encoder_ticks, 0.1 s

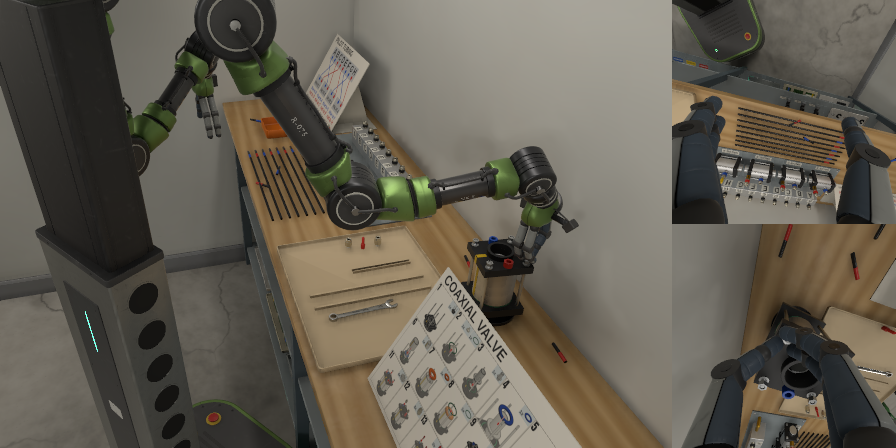R joints 45 23 78 22 -68 145, 522 -606 1050, -1 0 -100, -98 21 1, 0, tips 0 -9 145, 12 4 147, -12 10 148. L joints 7 -6 130 -34 -99 -135, 414 319 1136, 0 0 -100, 42 91 0, 126, tips 0 75 145, 12 -74 147, -12 -74 147. Torso joints 830. Base. Camera -517 -900 1780, 65 52 -55, 63 -78 1
2557,2313,2941,2294,1270,3703,0,0,-9,145,12,4,147,-12,10,148,2124,1985,3532,1666,920,513,126,0,75,145,12,-74,147,-12,-74,147,830,0,0,2048

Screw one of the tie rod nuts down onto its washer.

2584,2366,2871,2465,1096,3350,2,0,-9,145,12,11,147,-12,7,147,2125,1984,3533,1667,920,513,126,0,75,145,12,-74,147,-12,-74,147,830,0,0,2048
